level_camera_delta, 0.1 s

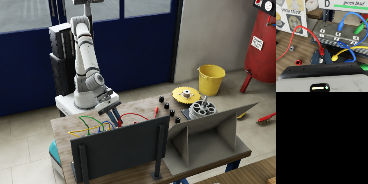R -65 929 1025, 52 67 -54, -71 -1 -70, 15. Base. Camera 1030, 2 59 81, 100 -3 0

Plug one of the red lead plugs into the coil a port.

R502506501500500500485 B500500500
